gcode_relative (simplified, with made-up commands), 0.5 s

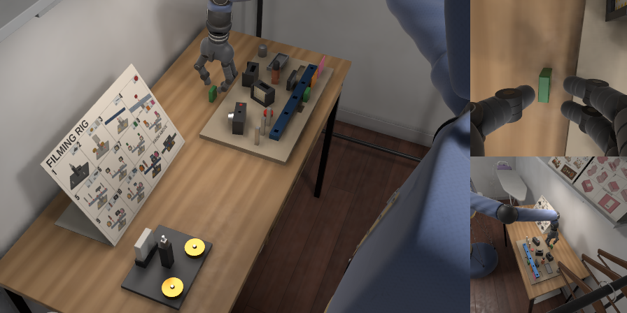R 920 -397 77, 9 2 -100, -96 -27 -9, 29, tips 0 -27 177, 15 25 178, -15 25 178. Base. Camera 21 590 1156, 43 -52 -73, -77 -64 0

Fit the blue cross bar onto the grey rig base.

G91 G1 X-80.2 Y-46.8 Z33.6 A-0.3 B1.9 C0.0 S36.4
